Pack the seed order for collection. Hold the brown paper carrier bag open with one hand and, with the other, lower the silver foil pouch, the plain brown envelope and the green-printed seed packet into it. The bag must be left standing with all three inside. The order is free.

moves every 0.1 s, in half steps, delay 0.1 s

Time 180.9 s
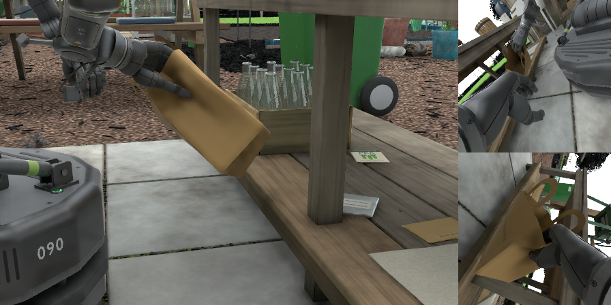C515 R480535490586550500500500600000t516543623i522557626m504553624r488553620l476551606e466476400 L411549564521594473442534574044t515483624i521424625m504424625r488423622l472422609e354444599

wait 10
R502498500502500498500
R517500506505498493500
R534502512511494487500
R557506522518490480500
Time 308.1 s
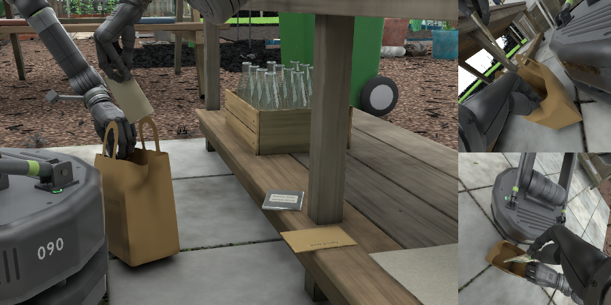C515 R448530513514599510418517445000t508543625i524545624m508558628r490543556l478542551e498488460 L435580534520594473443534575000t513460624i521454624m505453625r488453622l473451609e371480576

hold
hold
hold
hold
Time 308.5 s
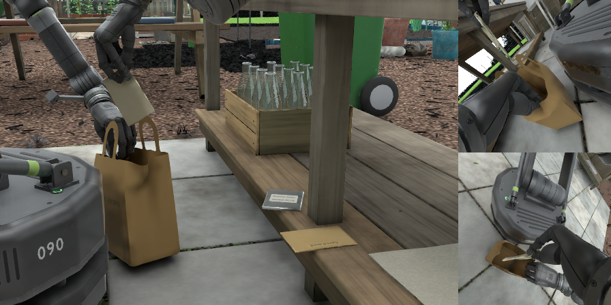C515 R448530513514599510418517445000t507544624i524545624m508559629r490543556l478542551e498488460 L435580534520594473443534575000t513460624i521454624m505453625r488453622l473451609e371480576

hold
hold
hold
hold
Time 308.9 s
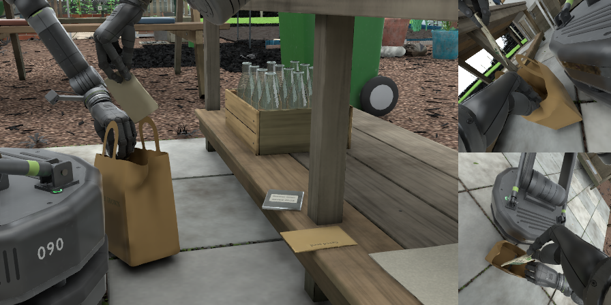C515 R448530513514599510418517445000t508544624i524545624m508558628r490543556l478542551e498488460 L435580534520594473443534575000t513460624i521454624m505453625r488453622l473451609e371480576

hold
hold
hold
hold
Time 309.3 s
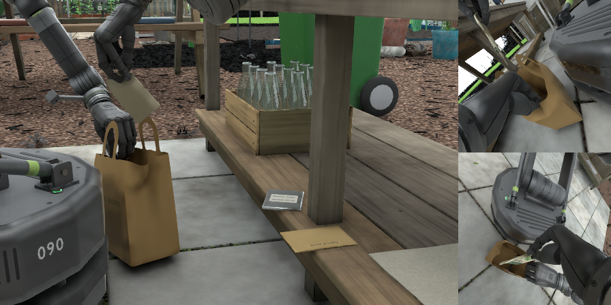C515 R448530513514599510418517445000t508544625i524546624m508558628r490543556l478542551e498488460 L435580534520594473443534575000t513460624i521454624m504453625r488453622l473451609e371480576

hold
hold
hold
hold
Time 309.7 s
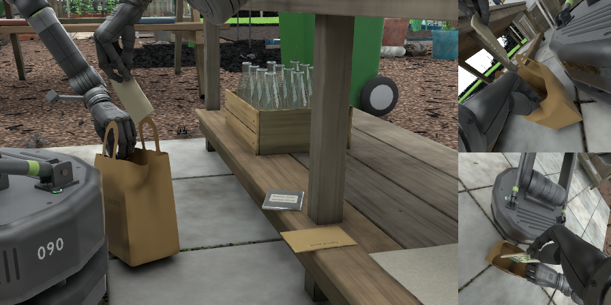C515 R448530513514599510418517445000t510543625i525547625m508558628r490543556l478542551e498488460 L435580534520594473443534575000t513460624i521454624m504453625r488453622l473451609e371480576

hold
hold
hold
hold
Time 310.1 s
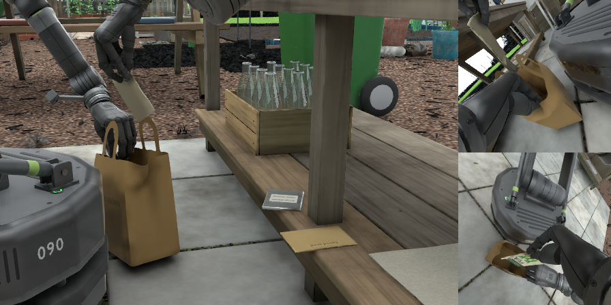C515 R448530513514599510418517445000t510543625i525548625m508557628r490543556l478542551e498488460 L435580534520594473443534575000t513460624i521454624m505453625r488453622l473451609e371480576

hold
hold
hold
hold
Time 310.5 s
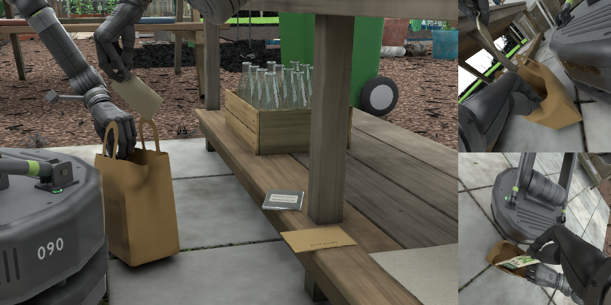C515 R448530513514599510418517445000t508544625i524546624m508557628r490543556l478542551e498488460 L435580534520594473443534575000t513460624i521454624m505453625r488453622l473451609e371480576

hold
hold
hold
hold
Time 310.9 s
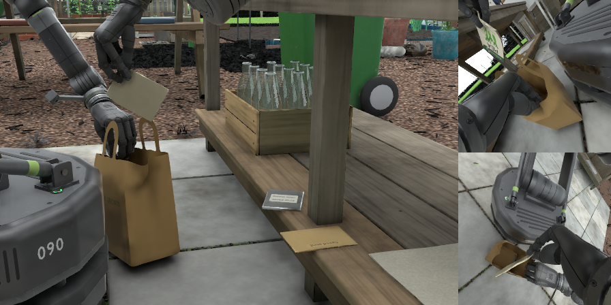C515 R448530513514599510418517445000t507544624i523545624m508559628r490543556l478542551e498488460 L435580534520594473443534575000t513460624i521454624m505453625r488453622l473451609e371480576

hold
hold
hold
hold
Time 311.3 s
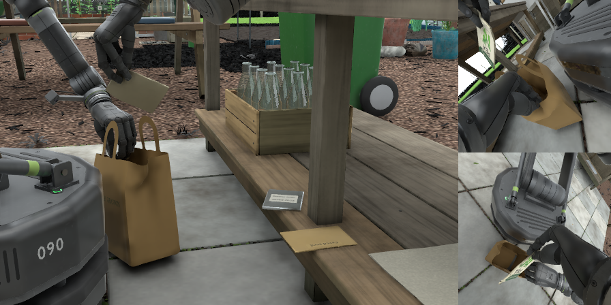C515 R448530513514599510418517445000t507544624i523545624m508559628r490543556l478542551e498488460 L435580534520594473443534575000t513460624i521454624m505453625r488453622l473451609e371480576

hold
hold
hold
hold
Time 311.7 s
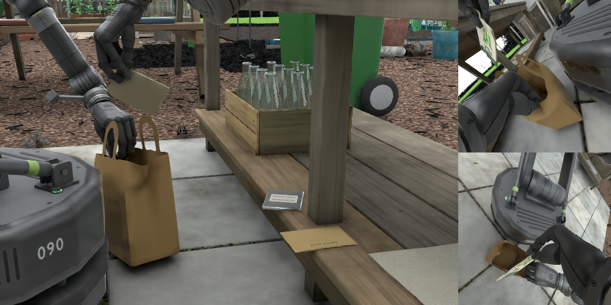C515 R448530513514599510418517445000t507544624i523545624m508559628r490543556l478542551e498488460 L435580534520594473443534575000t513460624i521454624m504453625r488453622l473451609e371480576

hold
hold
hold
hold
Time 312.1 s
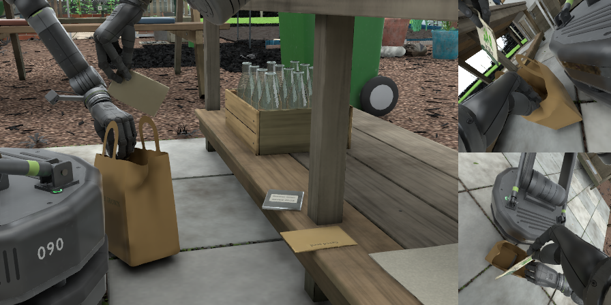C515 R448530513514599510418517445000t507544624i523545624m508559628r490543556l478542551e498488460 L435580534520594473443534575000t513460624i521454624m505453625r488453622l473451609e371480576

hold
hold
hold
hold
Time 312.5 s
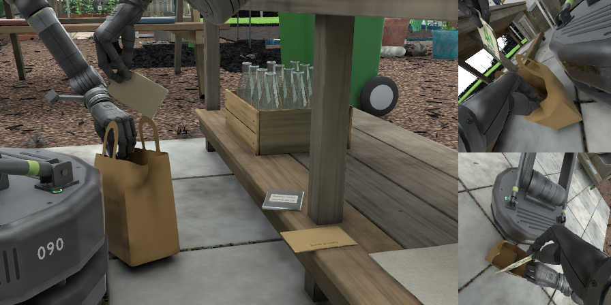C515 R448530513514599510418517445000t507544624i523544624m508559628r490543556l478542551e498488460 L435580534520594473443534575000t513460624i521454624m505453625r488453622l473451609e371480576

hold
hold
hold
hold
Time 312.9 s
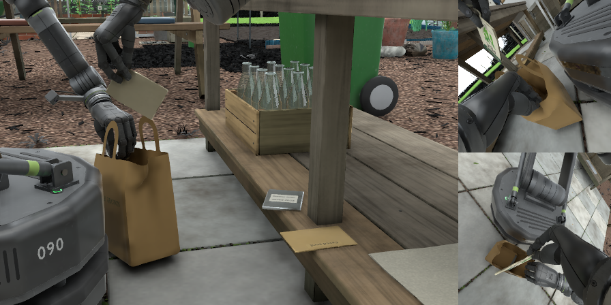C515 R448530513514599510418517445000t507544624i523544624m508559628r490543556l478542551e498488460 L435580534520594473443534575000t513460624i521454624m504453625r488453622l473451609e371480576

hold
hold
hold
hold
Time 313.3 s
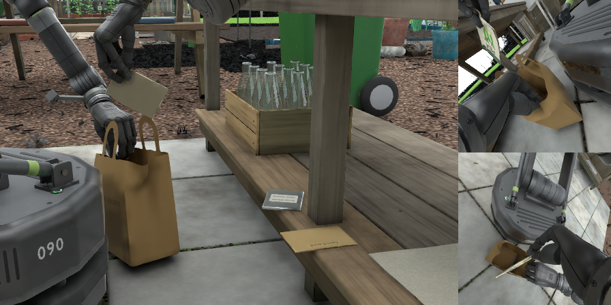C515 R448530513514599510418517445000t507544624i523544624m508559628r490543556l478542551e498488460 L435580534520594473443534575000t513460624i521454624m505453625r488453622l473451609e371480576

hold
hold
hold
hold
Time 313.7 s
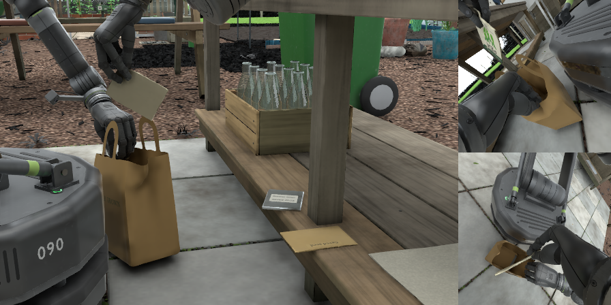C515 R448530513514599510418517445000t507544624i523544624m508559628r490543556l478542551e498488460 L435580534520594473443534575000t513460624i521454624m505453625r488453622l473451609e371480576

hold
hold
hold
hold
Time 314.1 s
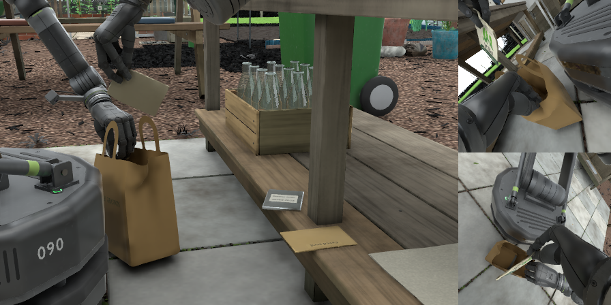C515 R448530513514599510418517445000t507544624i523544624m508559628r490543556l478542551e498488460 L435580534520594473443534575000t513460624i521454624m505453625r488453622l473451609e371480576

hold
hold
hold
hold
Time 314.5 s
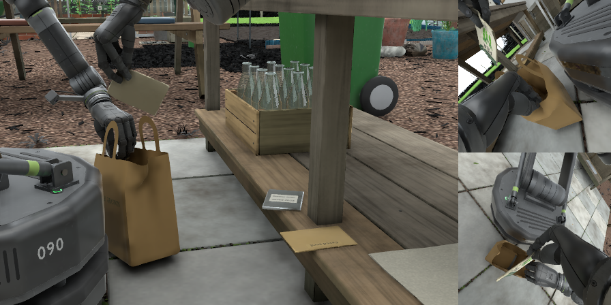C515 R448530513514599510418517445000t507544624i523544624m508559628r490543556l478542551e498488460 L435580534520594473443534575000t513460624i521454624m505453625r488453622l473451609e371480576

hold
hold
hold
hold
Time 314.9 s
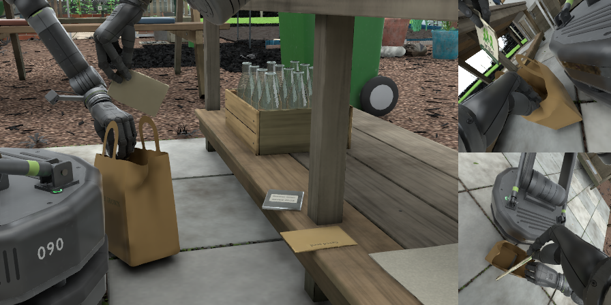C515 R448530513514599510418517445000t506544624i523544624m508559628r490543556l478542551e498488460 L435580534520594473443534575000t513460624i521454624m504453625r488453622l473451609e371480576

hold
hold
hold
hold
